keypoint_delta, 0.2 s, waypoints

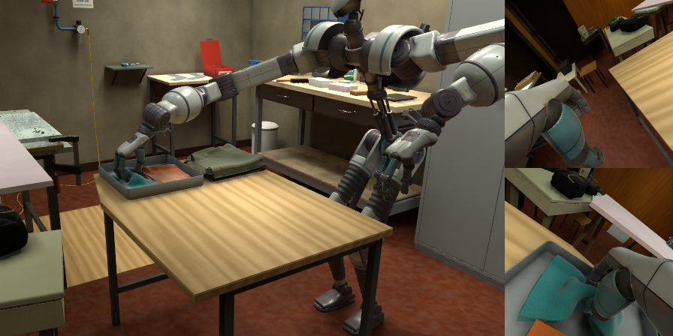R -448 614 1746, -3 100 1, -83 -2 -56, 11, tips 22 44 152, 29 75 154, 5 76 154. L 384 437 1192, -8 100 -6, 77 10 63, 80, tips 21 -8 153, 30 -108 155, 5 -108 155. Base. Camera 1372, 1 31 95, 100 -3 0

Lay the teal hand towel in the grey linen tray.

R497502504494500489512500502t502514496i500491497m500496499 L500500500503501503496500497t500500500i500500500m500500500 B500500500
